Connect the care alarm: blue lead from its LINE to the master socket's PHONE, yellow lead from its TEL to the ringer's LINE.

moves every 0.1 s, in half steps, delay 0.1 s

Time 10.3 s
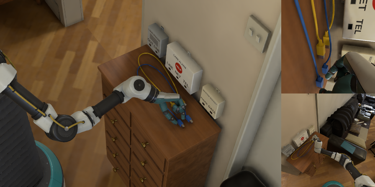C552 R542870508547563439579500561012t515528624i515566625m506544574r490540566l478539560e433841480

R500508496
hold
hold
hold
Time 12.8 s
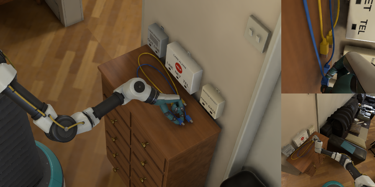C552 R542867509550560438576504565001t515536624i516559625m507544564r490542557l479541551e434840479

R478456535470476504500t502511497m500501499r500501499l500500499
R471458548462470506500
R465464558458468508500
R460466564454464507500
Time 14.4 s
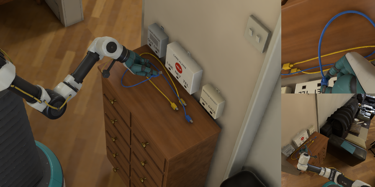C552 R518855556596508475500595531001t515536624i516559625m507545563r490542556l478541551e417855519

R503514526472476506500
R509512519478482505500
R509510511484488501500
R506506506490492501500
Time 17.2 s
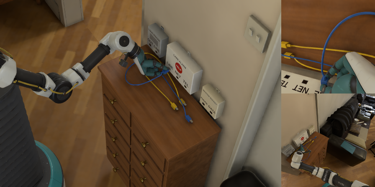C552 R529860564599511490488599494000t516537624i517558625m507545563r490543557l478541551e424847530

R512494507m500500499
R514494509
R517494511
R519494513
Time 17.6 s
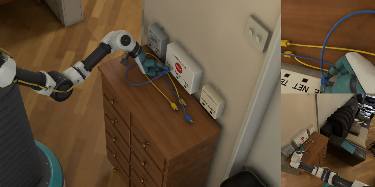C552 R530859564599511490488599494000t517538623i517559625m507545563r490543556l478541551e425846531

hold
hold
R506496502
R496498498
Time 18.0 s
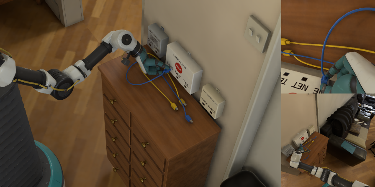C552 R531859565599511490488599494000t517538623i517559625m507545563r490543556l478541551e425846531

R492498498
R490496495t503531485l500500499
hold
R492496498
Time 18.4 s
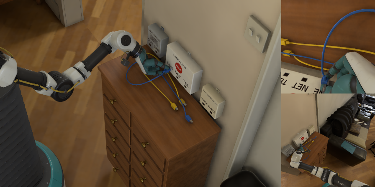C552 R531860565599511490489599495000t516537624i516559625m507545563r490543556l478541551e425847530

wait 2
Rt502517494i502483494
R494496500t501500500i500499500
R496496500t500498500i500502500
Rt500496500i500504500
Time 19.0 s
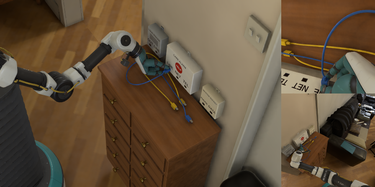C552 R530860564599511490489599495003t516535624i516561626m507545563r490543556l478541550e425847530

Rt500494500i500505500m500500502r500499502l500499501
Rt500494500i500505500m500497504r500497503l500499503
R492496500i500502500m500500505r500498506l501498506
R484496499m500498505r500499504l501500504
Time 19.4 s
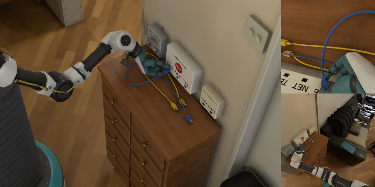C552 R530860564599511490488599495011t515529624i516566626m507543566r490540559l478540554e424847530

R476492499i499499500m499500507l501500502
R472488498502502498500r500500502l500500502
R466478498506508496500m500501504
R462466496512512495500r500500502
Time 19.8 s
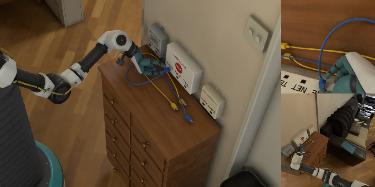C552 R524858564599510488490599497011t515528624i515565626m506543573r490541563l478540557e421850529

R465454490520516493500r500500502l500500502
R471450482529522492500r500500502
R483454473535528490500r500500502
R498460464541532488500l501500501
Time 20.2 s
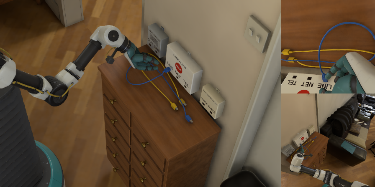C552 R519848560596508475497598518011t515528624i515565626m507544574r490540565l478540559e420851527

R515474455545534489500
R527486449547536487500
R535498446545538487500
R539504444545538487500
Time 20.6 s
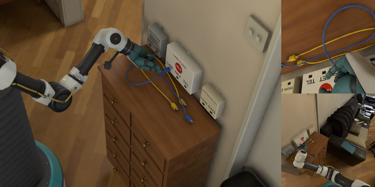C552 R524846549588511453514587548011t515528624i515565626m507544574r490541566l479540560e425850518

R539504442547538485500
R539504440549538485500
R541504440549536487500
R541504440549536487500
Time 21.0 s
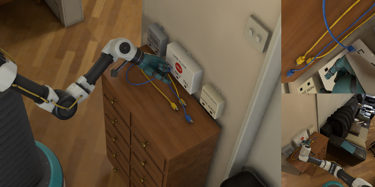C552 R532848536574522437538564567011t515528624i515565626m507544574r490541566l479540560e432847507

R542502438549538485500
R541502440547538485500
R539506444547536487500
R537510450547536487500
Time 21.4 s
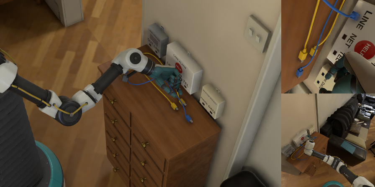C552 R541850523558539429563534570011t515528624i515565626m507544574r490541566l479540560e437842498

R530518462545534487500
R526522473541532488500
R519524483535526490500
R512522493527520491500
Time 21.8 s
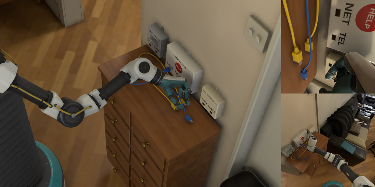C552 R547856516546556431580508560011t515528624i515565626m507544574r490541566l479540560e439840496

R506518498518514493500
R502510500510510495500
hold
hold
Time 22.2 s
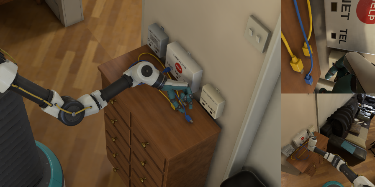C552 R548860516542561433585500553011t515528624i515565626m507544574r490541566l479540560e439840498

R496496500502500500500
hold
R498496500500500500500
hold
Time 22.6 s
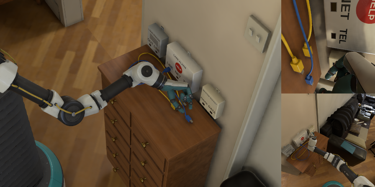C552 R548860516542561433585500553011t515528624i515565626m507544574r490541566l479540560e439840498

hold
R498500500
R500508498
R502518496
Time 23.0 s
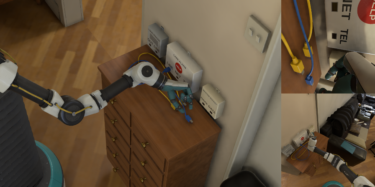C552 R549861516542561433585500553011t515528624i515565626m507544574r490541566l479540560e439840498

R504524494
R506528492
R504528492500500498500
R502524492
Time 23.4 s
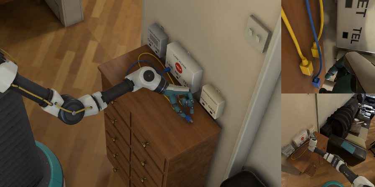C552 R551868515542561433585500553011t515528624i515565626m507544574r490541566l479540560e438841500

R500518494
R500510496
R498506496
R498500498
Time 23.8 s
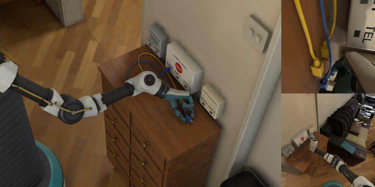C552 R551871514542561433585499553011t515528624i515565626m507544574r490541566l479540560e438841500

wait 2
Rt500504501i501494500
hold
Rt500505500i501494500
Rt500506500i500494500
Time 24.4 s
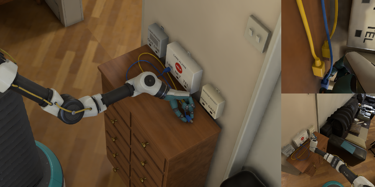C552 R551871514542561433585499553005t515532625i516560626m507544574r490541566l479540560e438841500

Rt500506500i500494500
Rt500502499i500497499
Rt501506497i501493497m500500499r500500499l500500499
Rt501511496i502489495m500500497r500500497l500500497
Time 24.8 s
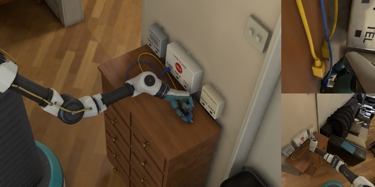C552 R551871514542561433585499553003t515533625i516558626m507544574r490541566l479540560e438841500

Rt501513496i502488495
Ri502488496m500500497r500500497l501500497
Rm500500497r500500497l501501498
Rm500500497l501501498
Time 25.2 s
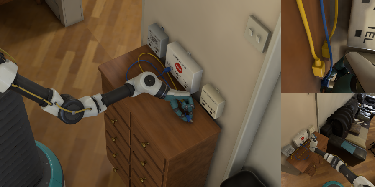C552 R551872514542561433585499553001t515534624i516557626m507544570r491540562l479540556e438841500

Rm500500497r500500497l500500498
hold
Rt502512496m500500497r499500497l500500498
R496492500500498500500
R496488498498498500500m500500497r500501498l500501498
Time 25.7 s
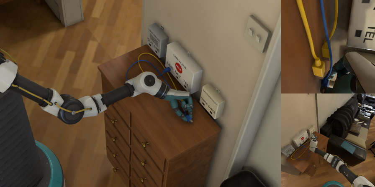C552 R551871514542561433585500553001t515534624i516557626m507544566r490540558l479540553e438841500

R494480498494496502500
R492470498490492501500
R490460497484486503500m500501498r499501499l500501499
R488454497476480505500
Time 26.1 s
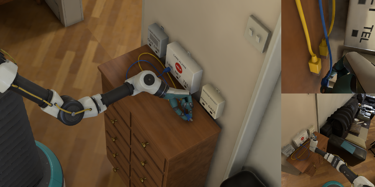C552 R550867513545558432582504557001t515534624i516557626m507544564r490541557l479541551e438841497

R488450499469474508500
R488450499463470510500r500502499
R488454499457466510500
R488454501455464509500
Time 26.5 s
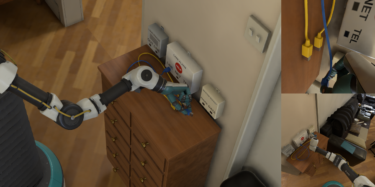C552 R549858513556544430568524569002t515534624i516557626m507545562r490543556l478542551e438839491

R488458501453462509500
R488466499453462511500
R490476499453462511500
R492486500451462511500
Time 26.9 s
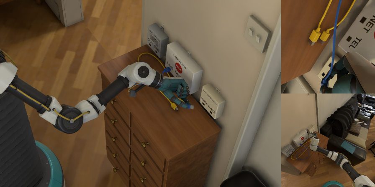C552 R547849514574524437542556571002t515534624i516557626m507545562r490543556l478542551e439838486

R492498500451462511500
R492508500453462511500
R492512500453462509500
R492516500453462511500
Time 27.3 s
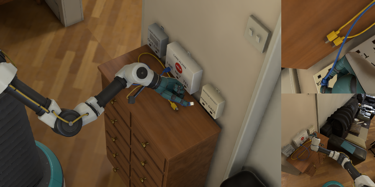C552 R547850514587512452521579558002t515534624i516557626m507545562r490543556l478542551e437837482

R494518500453462511500
R500518502455464509500
R504520504459466510500
R510520507463470508500
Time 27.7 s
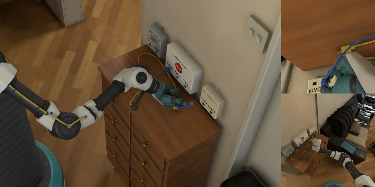C552 R547854515596507474502595531002t515534624i516557626m507545562r490543556l478542551e437838481

R512518509470476506500
R513516511478482505500
R512510509484486505500
R508506506490492503500
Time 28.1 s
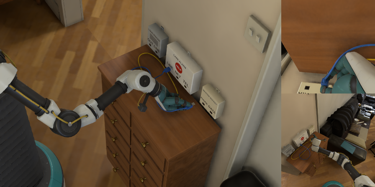C552 R550859518599508489493599511002t515534624i516557626m507545562r490543556l478542551e437839486

R502500502494496502500
R498500502498498500500
R498496500
hold
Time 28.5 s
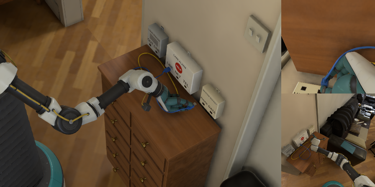C552 R551860518599509492492599507002t515534624i516557626m507545562r490543556l478542551e437840488

hold
hold
R502496498498500498500
R508496496
R514496497496498498500
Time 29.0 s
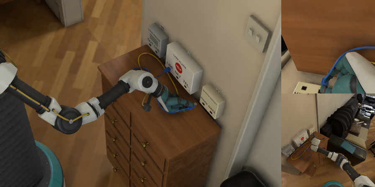C552 R553860518599508491493600506002t515534624i516557626m507545562r490543556l478542551e438839488

R520496495494498498500
R522496497494498498500
R520496501496498498500
R514496507
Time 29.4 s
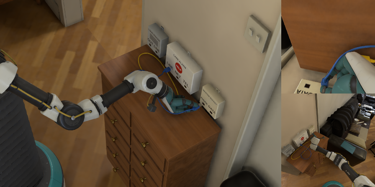C552 R558860518600506493494600503002t515534624i516557626m507545562r490543556l478542551e440838493

R510496509
R506496506
R504494502
hold
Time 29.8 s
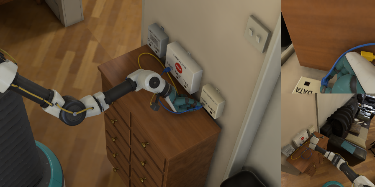C552 R560860519600506493494600502002t516535624i516557626m507545562r490543556l478542551e441838497

hold
hold
hold
R500494504498504500500t501519493i504480491m500500501r500499501l500500501
R502494506498508500500t503530487i506470485
